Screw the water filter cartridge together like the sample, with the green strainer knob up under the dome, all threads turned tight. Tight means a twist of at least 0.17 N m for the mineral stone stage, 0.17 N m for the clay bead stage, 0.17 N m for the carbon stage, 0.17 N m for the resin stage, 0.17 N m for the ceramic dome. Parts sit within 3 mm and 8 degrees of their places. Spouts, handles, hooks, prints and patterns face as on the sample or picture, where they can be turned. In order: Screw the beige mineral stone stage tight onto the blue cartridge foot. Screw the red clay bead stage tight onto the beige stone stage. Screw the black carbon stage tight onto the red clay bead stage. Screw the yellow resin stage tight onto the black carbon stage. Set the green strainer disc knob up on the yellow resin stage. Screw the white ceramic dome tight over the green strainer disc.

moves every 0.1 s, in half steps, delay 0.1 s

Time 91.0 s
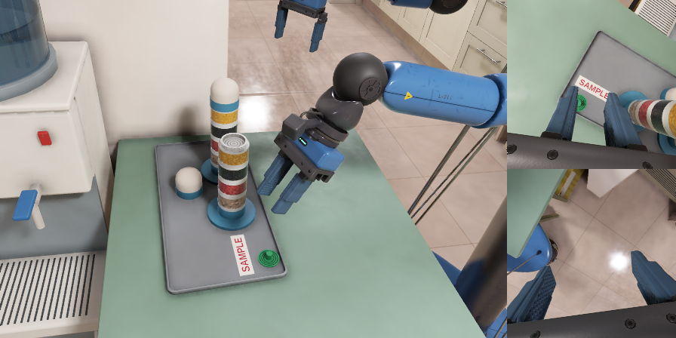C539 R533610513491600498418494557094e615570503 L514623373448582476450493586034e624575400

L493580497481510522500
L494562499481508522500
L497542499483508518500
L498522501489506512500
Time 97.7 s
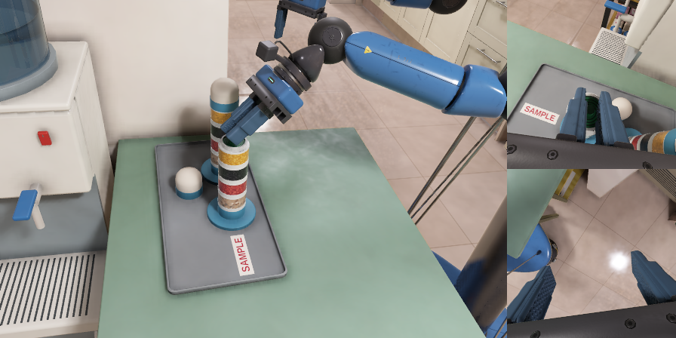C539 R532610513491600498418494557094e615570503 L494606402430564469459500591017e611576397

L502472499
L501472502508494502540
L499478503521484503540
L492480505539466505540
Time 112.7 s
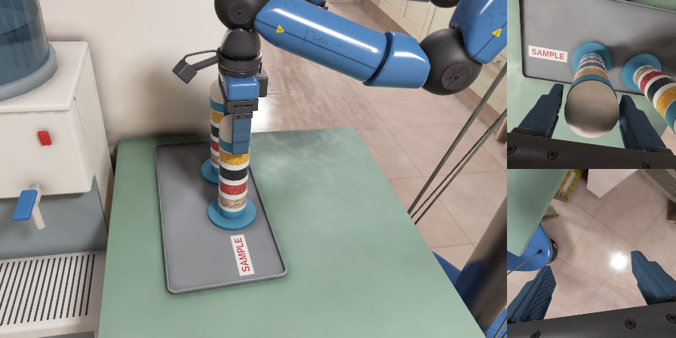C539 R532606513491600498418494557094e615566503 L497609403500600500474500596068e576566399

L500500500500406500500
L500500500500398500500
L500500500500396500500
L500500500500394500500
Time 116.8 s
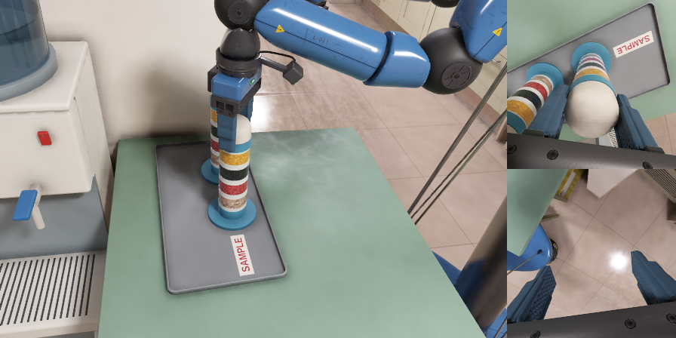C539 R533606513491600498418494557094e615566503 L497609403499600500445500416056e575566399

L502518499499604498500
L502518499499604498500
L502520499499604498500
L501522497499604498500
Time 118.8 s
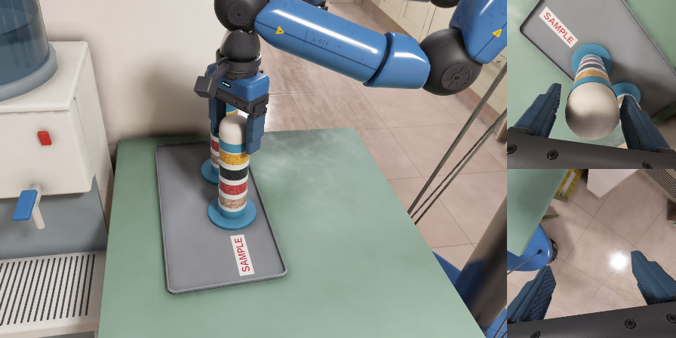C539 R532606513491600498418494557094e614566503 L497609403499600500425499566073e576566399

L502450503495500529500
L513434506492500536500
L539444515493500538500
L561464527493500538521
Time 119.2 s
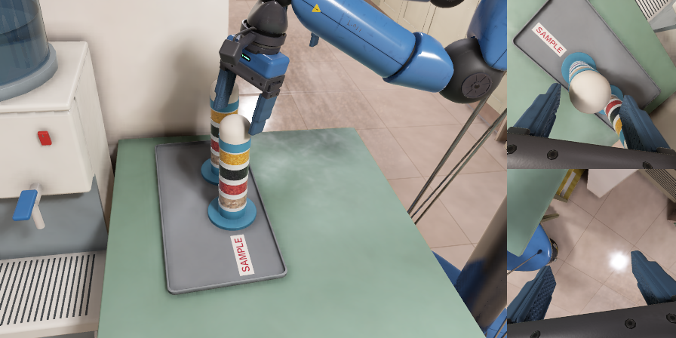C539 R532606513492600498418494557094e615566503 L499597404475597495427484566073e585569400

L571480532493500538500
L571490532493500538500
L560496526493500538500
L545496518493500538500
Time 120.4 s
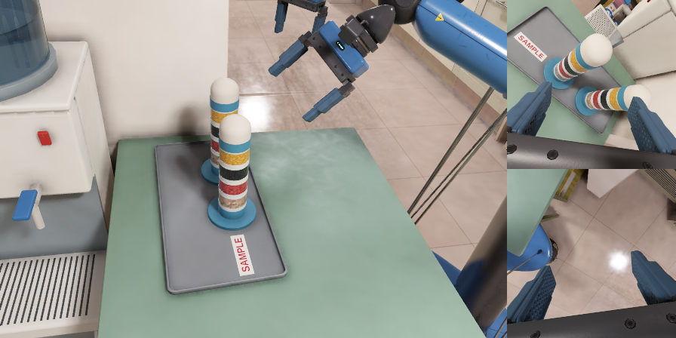C539 R532606513491600498418494557094e615566503 L520592413430571488443456569094e631570388

hold
hold
hold
hold
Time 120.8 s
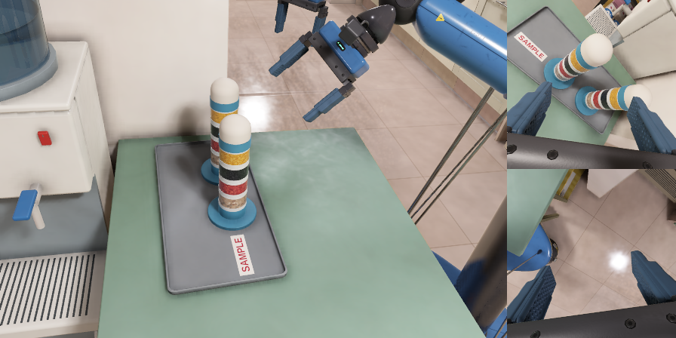C539 R532606513491600498418494557094e615566503 L520592413430571488443456569094e631570388

hold
hold
hold
hold
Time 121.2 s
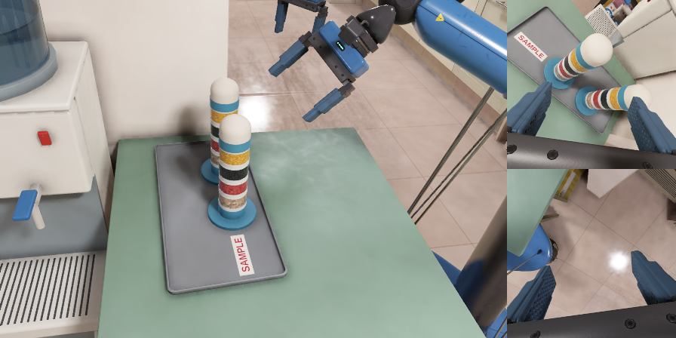C539 R532606513491600498418494557094e615566503 L520592413430571488443456569094e631570388

done
